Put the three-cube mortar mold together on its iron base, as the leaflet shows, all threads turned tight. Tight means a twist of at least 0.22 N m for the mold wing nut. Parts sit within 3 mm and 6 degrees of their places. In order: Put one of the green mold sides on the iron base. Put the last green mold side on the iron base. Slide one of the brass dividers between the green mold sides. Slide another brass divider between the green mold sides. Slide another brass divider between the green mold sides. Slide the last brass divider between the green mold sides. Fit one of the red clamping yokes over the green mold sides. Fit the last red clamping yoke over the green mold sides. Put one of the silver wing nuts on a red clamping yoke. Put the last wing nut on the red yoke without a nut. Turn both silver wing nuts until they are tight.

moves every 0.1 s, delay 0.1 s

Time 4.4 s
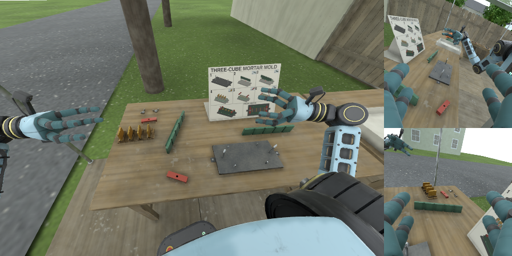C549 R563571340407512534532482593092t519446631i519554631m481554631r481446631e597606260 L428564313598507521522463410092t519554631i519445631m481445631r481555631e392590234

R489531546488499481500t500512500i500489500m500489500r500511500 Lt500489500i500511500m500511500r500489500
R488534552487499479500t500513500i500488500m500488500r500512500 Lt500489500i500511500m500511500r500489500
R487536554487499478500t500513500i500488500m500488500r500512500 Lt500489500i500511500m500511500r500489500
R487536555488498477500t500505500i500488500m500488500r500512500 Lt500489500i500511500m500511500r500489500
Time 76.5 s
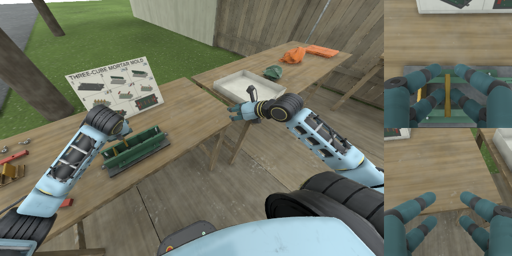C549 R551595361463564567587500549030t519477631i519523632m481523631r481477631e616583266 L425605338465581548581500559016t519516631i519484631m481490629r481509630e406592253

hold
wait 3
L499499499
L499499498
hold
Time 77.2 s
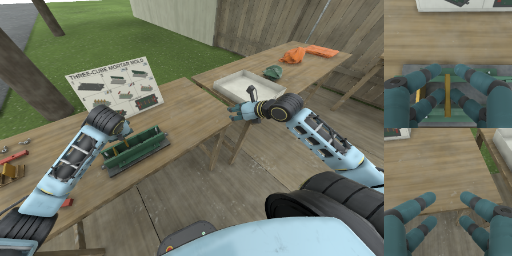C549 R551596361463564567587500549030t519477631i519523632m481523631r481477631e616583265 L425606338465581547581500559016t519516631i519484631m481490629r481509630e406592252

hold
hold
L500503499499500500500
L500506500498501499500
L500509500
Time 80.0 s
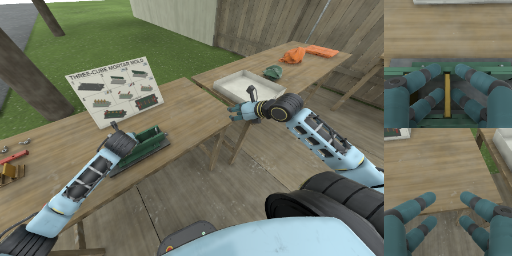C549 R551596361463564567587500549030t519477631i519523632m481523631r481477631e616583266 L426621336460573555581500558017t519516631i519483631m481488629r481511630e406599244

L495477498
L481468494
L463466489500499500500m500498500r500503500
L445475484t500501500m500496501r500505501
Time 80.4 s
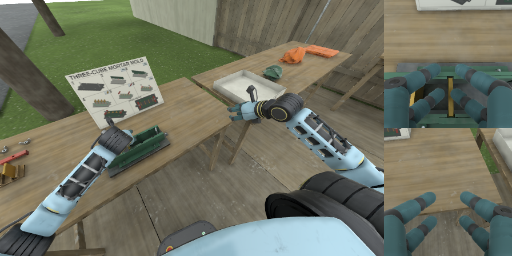C549 R551596361463564567587500549030t519477631i519523632m481523631r481477631e615583265 L421614335460573555581500558017t519517631i519483631m481487629r481512630e403597243

L434486481e466486466
L428495479500499501500m500497501r500503501e465484459
L426499478m500498501r500502501e467482456
L426501478501498501500m500498501e471481455
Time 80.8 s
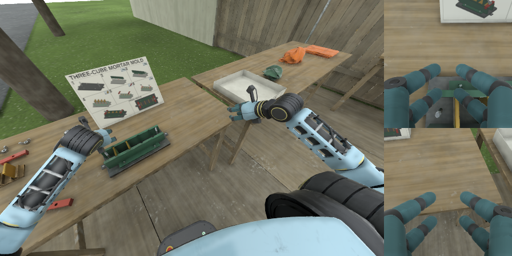C549 R551595361463564567587500549030t519477631i519523632m481523631r481477631e616583266 L401610329460573555581500559018t519517631i519483631m481484630r481516631e393592232

L426502478e474479456
L426502478r500501500
L425502478
L425502478500499500500
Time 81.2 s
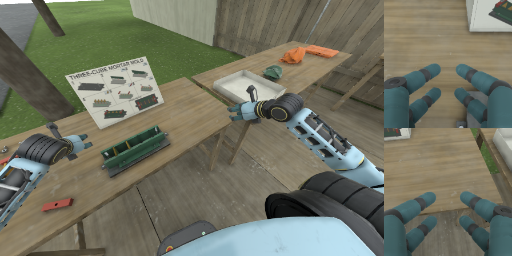C549 R551595361463564567587500549030t519477631i519523632m481523631r481477631e616583266 L378611323459573555580500560018t519517631i519483631m481483631r481517631e386586219

L425502478500498500500
L425502478e488475474
L426502478501498501500e490477478
L425502477
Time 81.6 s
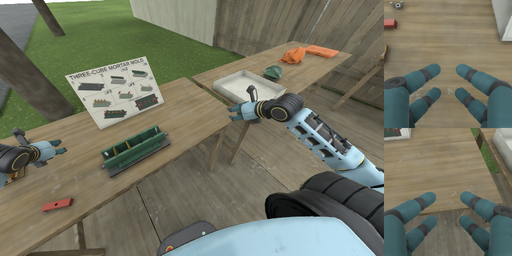C549 R551595361463564567587500549030t519477631i519523632m481523631r481477631e616583266 L355612317458573554579500561018t519518631i519483631m481483631r481518631e382579211

L425502477
L425502477
L425502478500498501500
L426502478
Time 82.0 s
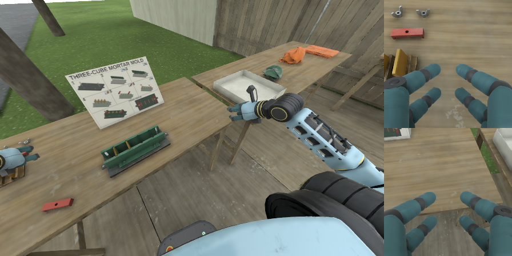C549 R551595361463564567587500549030t519477631i519523632m481523631r481477631e616583266 L332613310457573554579500562018t519517631i519483631m481483631r481518631e381575208

L427503478
L429503478500498501500
L433503480
L444503483
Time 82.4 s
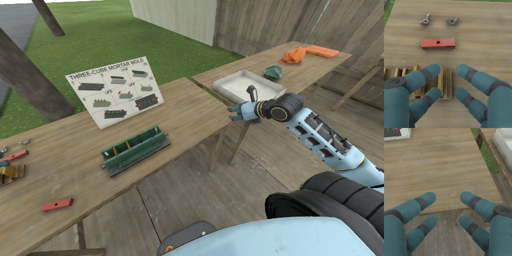C549 R551595361463564567587500549030t519477631i519523632m481523631r481477631e616583266 L309613304456572553578500563018t519517631i519483631m481483631r481518631e381575214

L458502488
L475502493
hold
hold
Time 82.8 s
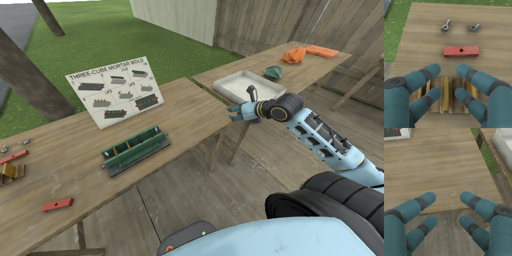C549 R551595361463564567587500549030t519477631i519523632m481523631r481477631e616583266 L298614300456572553577500563018t519517631i519483631m481483631r481518631e381575222

hold
hold
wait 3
L502499500
hold
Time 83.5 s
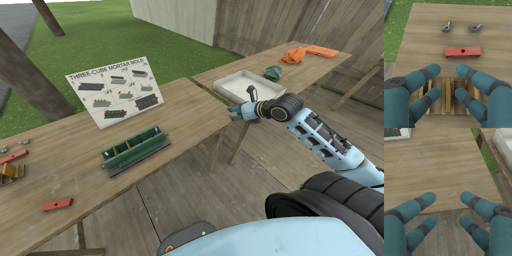C549 R551595361463564567587500549030t519477631i519523632m481523631r481477631e616583266 L298614301456572553577501564018t519517631i519483631m481483631r481518631e381575222

hold
hold
hold
L500504499501500500500
L500509499
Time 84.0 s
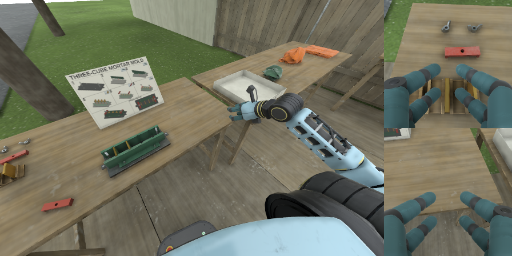C549 R551595361463564567587500549030t519477631i519523632m481523631r481477631e616583266 L298614301456572553577501564018t519518631i519483631m481483631r481518631e381575222

L500516500
L500521500501500499500
L500521500
L500518499
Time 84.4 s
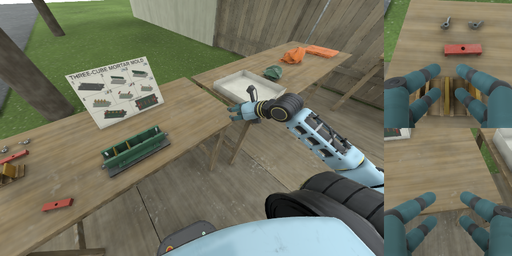C549 R551595361463564567587500549030t519477631i519523632m481523631r481477631e616583266 L298619301456572554577499564018t519518631i519483631m481483631r481518631e382576223

L500512499
hold
hold
hold
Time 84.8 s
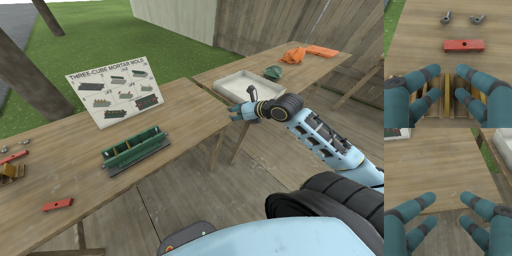C549 R551595361463564567587500549030t519477631i519523632m481523631r481477631e616583266 L298622301456572554577499564018t519518631i519483631m481483631r481518631e382577224

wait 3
Lm500512496r500489496
Lr500488496
Lm500512495r500488495
Lm500512494r500488494
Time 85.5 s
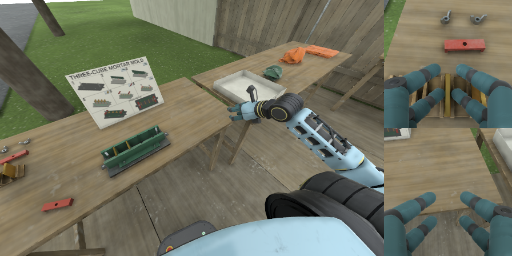C549 R551595361463564567587500549030t519477631i519523632m481523631r481477631e616583266 L298622301456572554577499564018t519518631i519483631m481490629r481511629e383577225

hold
Lm500511495r500489495
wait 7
L501487499
L502474499
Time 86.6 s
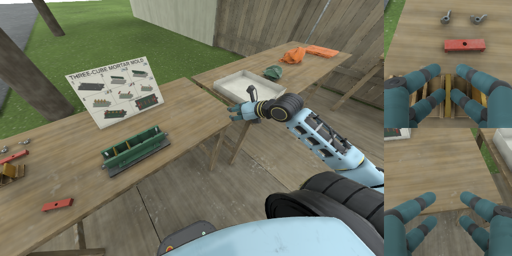C549 R551595361463564567587500549030t519477631i519523632m481523631r481477631e616583266 L298622301456572554577499564018t519518631i519483631m481490628r481510628e383577224

L510458502
L521448505e492486476
L538451511499500500500e492486472
L553461516499501499500
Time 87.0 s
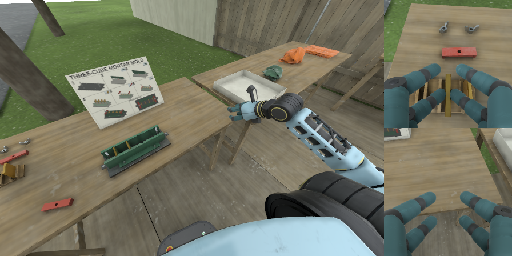C549 R551595361463564567587500549030t519477631i519523632m481523631r481477631e616583266 L303609302456572554577500564018t519518631i519483631m481490628r481510628e380574218

L565477520
L571487522499501498500
L573494523499501498500
L574497523498501498500
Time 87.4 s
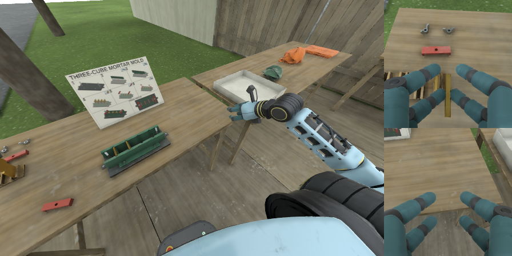C549 R551595361463564567587500549030t519477631i519523632m481523631r481477631e616583266 L322603309457573553577500564018t519518631i519483631m481490628r481510628e380572212

L574498523
L574499523498501498500
L574498523499501498500e504510515
L574498524499501497500e505512520
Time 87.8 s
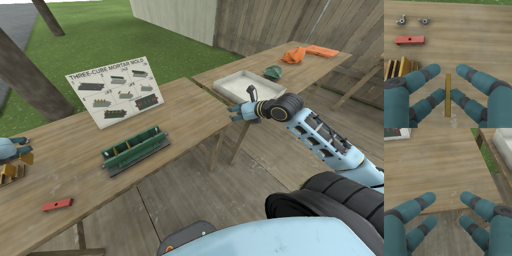C549 R551595361463564567587500549030t519477631i519523632m481523631r481477631e616583266 L344602316458575552578500563018t519517631i519483631m481490629r481510628e381575213

L574498524499501498500
L574498524499502498500
L573497523498502498500
L573497523
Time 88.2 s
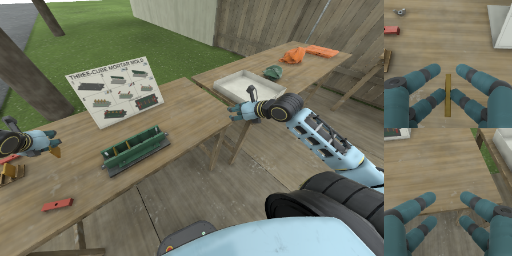C549 R551595361463564567587500549030t519477631i519523632m481523631r481477631e616583266 L367602323460576551579500562018t519517631i519483631m481490629r481510628e383580221

L573498523498501498500
L573498523e520513543
L573497523499501498500e522510545
L573497523499501498500e525508546
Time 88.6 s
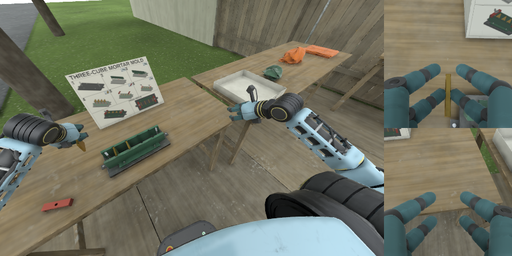C549 R551595361463564567587500549030t519477631i519523632m481523631r481477631e616583266 L389602330462578550579500561018t519517631i519483631m481490629r481510628e389585234

L573497523498501498500e529508547
L573498523e533506547
L573498522498501498500e536504546
L573498522e539501544
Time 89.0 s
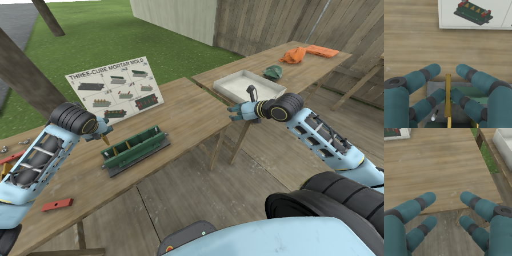C549 R551595361463564567587500549030t519477631i519523632m481523631r481477631e616583266 L411601338463579549579499561018t519518631i519483631m481490629r481510628e398587249

L570500521499501498500e540500540
L565504520e539499535
L551510515499501499500
L536514510
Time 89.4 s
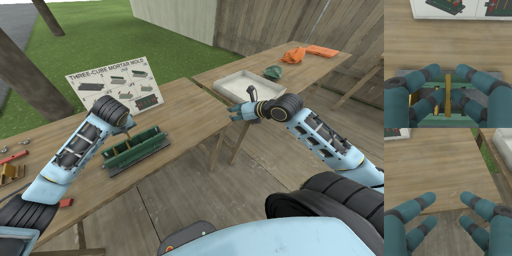C549 R551596361463564567587500549030t519477631i519523632m481523631r481477631e615583265 L431602344465580548580499561018t519518631i519483631m481490629r481510628e410587260

L520512504
L509508501
hold
hold
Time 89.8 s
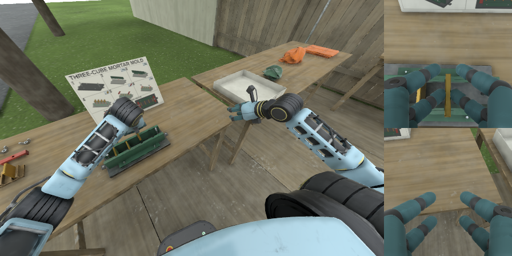C549 R551596361463564567587500549030t519477631i519523632m481523631r481477631e616583265 L437606346465581548580499560018t519518631i519483631m481490629r481510628e413588262

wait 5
L499499498
hold
hold
hold
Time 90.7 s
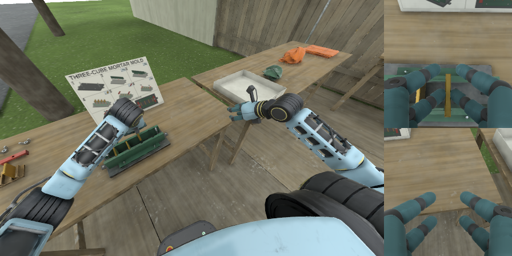C549 R551596361463564567587500549030t519477631i519523632m481523631r481477631e616583265 L436606346465581548580499560018t519518631i519483631m481490629r481510628e413588262

hold
L500503499499500500500
L499507499498500499500
L499510499
L499510499
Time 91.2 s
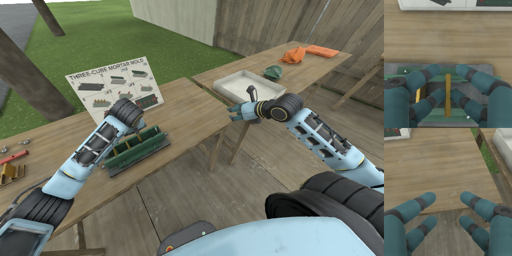C549 R551596361463564567587500549030t519477631i519523632m481523631r481477631e615583265 L436607346466582546580500560018t519518631i519483631m481490629r481510628e413588261

L499509500
L499509500
L500509498501500501500
L502510496503500502500
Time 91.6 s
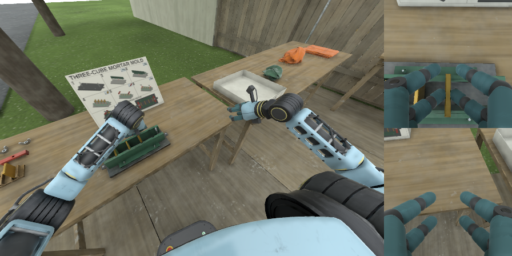C549 R551596361463564567587500549030t519477631i519523632m481523631r481477631e615583265 L436610346466582546580500560018t519518631i519483631m481490629r481510628e414589261

L503513494506500504500
L504517494507500505500
L503520494507500506500e505519486
L503521495506500505500e509522485
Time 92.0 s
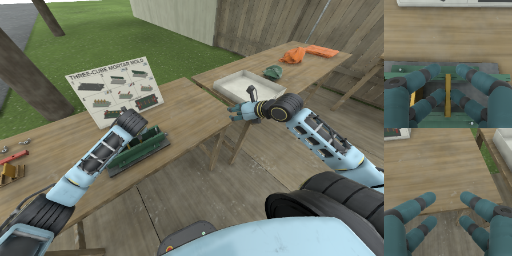C549 R551596361463564567587500549030t519477631i519523632m481523631r481477631e616583265 L437615345462577551580500560018t519518631i519483631m481490629r481510628e413593258

L502520496505500504500e511522486
L501518497e509517488
L501513498
hold
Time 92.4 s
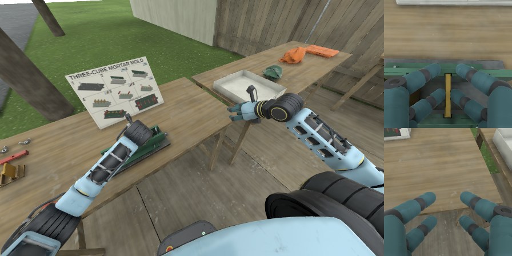C549 R551596361463564567587500549030t519477631i519523632m481523631r481477631e615583266 L437621344459573554580500560018t519518631i519483631m481490629r481510628e416599254

hold
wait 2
Lm500506498r500495498
L499499499m500499500r500501500
L499490499e503502500
